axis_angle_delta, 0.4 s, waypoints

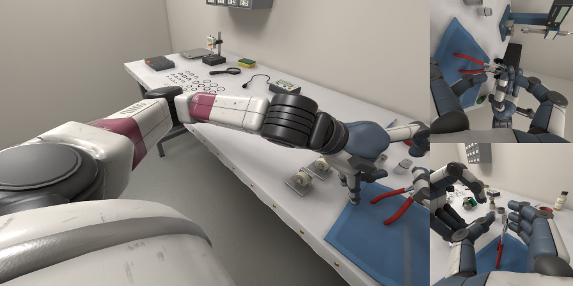R 640 -7 146, 64 77 -2, 77 -64 8, 24, tips 0 -22 145, 23 20 147, 0 20 147, -23 20 146. L 624 39 143, 70 -63 -34, 25 -23 94, 45, tips 0 32 131, 23 -102 130, 0 -31 132, -23 -102 130. Camera 228 67 385, 45 60 -66, 80 -60 0

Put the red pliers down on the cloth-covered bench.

right position: -0.3 0.2 -3.7; rotation: 0.69 0.63 -0.36 9.3; gripper: 2.4; thumb: 0.0 0.0 0.0; index: 0.0 0.0 0.0; ring: 0.0 0.0 0.0
left position: 0.0 0.0 0.0; rotation: 0.24 0.22 -0.94 0.1; gripper: 5.0; thumb: 0.0 0.3 0.0; index: 0.0 -0.1 0.0; middle: 0.0 -0.2 0.0; ring: 0.0 0.0 0.0
